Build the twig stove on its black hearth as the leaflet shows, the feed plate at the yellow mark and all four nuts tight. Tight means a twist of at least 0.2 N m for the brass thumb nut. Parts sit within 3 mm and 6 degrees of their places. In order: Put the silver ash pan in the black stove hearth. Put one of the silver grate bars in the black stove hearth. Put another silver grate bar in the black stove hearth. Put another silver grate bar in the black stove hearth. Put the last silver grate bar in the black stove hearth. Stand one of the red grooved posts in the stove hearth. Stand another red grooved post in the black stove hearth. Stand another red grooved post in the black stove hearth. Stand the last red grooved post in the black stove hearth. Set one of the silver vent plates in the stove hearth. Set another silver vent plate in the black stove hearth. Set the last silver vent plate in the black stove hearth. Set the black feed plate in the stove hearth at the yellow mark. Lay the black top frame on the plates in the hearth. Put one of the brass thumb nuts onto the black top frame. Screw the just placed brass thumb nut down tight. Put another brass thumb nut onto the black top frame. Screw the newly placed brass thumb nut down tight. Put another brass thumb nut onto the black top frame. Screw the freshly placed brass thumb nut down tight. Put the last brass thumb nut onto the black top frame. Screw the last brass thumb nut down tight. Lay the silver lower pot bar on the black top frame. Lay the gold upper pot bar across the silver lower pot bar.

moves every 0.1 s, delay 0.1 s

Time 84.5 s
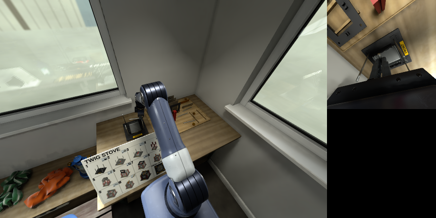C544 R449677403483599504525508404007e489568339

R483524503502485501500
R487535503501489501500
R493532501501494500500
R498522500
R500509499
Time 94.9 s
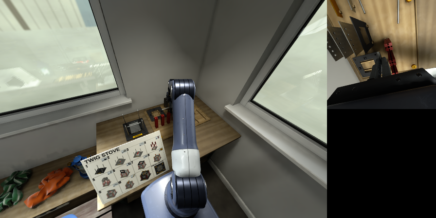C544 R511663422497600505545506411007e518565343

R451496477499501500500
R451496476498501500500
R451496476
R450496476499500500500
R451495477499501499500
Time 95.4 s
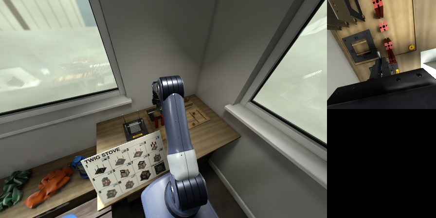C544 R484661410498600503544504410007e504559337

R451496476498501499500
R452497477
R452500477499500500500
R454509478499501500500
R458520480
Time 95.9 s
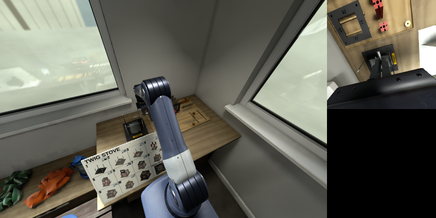C544 R457662398500600501542501409007e491559332

R468534485499500501500
R479544490499500501500
R490550495
R497548498
R501538499
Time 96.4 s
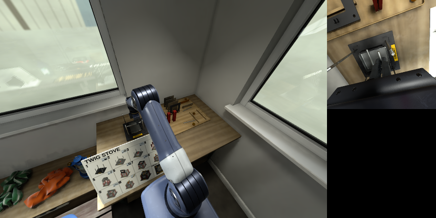C544 R446686393500600499542499409007e481572337

R501522500
R501510500
hold
R501499499
hold
hold
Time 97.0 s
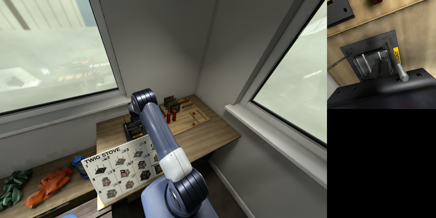C544 R446692393500600500542500409007e480576339

hold
R502499500
R502500500
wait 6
R501500500
R502502500500500499500
R502505500
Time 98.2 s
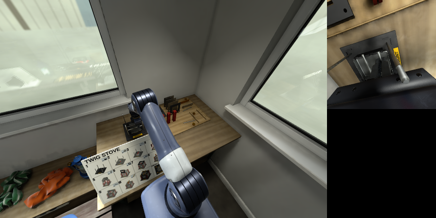C544 R447693393500600500542500409007e480576339

R501507499
R500506499
R500504499
hold
hold
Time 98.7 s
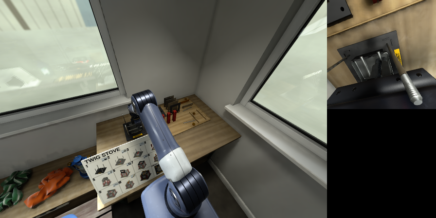C544 R447696393501600500542500409007e480578340

hold
hold
hold
R502500499
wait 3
R501501499500500500510
R501501499501500500507
hold
R501501499500500500500
hold
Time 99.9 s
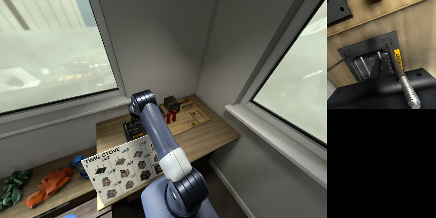C544 R447696393500600500542500409013e480578340

hold
R501498500
hold
hold
hold
R500491499
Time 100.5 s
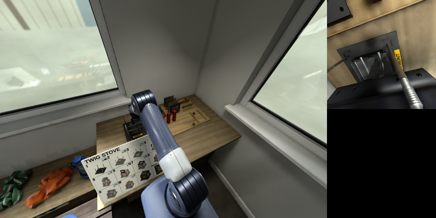C544 R447696393500600500542500409014e480578340

R501481499
R501467499
R501456499
R501448499
R502447499
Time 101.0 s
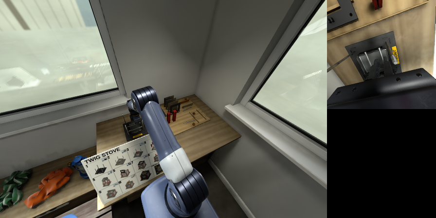C544 R447680393500600500542500409014e483567334

R507447501
R514449502500500500508
R527461504499501500500
R540473507499502500500
R548489509500502500500
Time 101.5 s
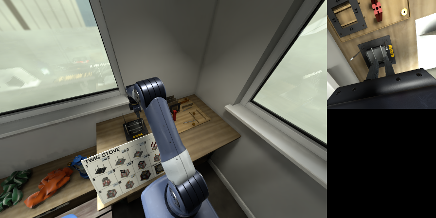C544 R456655394500600500541500409022e493555328

R550502510500502500500
R551509510500502500500
R551511509500502500500
R552512510500502499500
R551513510500502499500
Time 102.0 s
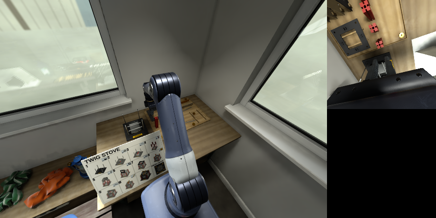C544 R480657399500600500538500407022e503553330

R549513509500502500500
R551512509500502500500
R550511510
R551512510501502499500
R551512510
